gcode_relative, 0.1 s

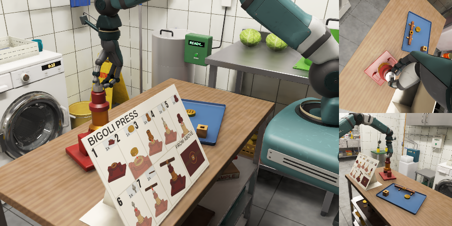R 670 207 259, 6 60 -80, -8 -79 -60, 22, tips 11 27 124, 21 64 125, 4 64 124. Base. Camera -86 809 617, 56 -70 -44, -78 -63 3

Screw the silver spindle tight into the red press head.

G91 G1 X0.0 Y0.1 Z0.5 A0.1 B0.1 C2.5 S6.7
